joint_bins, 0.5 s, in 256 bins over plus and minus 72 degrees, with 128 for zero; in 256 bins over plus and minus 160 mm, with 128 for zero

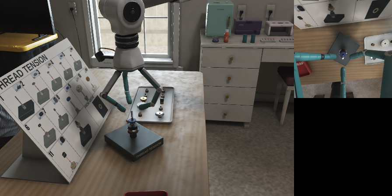R joints 79 25 -90 77 -99 84 -11, 570 -42 103, 0 0 -100, -46 -89 0, 43, tips 0 -28 167, 24 14 167, -24 14 168. Torso joints 471. Base. Camera 300 582 494, 30 -84 -45, -95 -32 -3

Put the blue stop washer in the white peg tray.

126 127 127 126 127 126 127 50 128 131 128 125 126 128 131 126 128 128 128 128 128
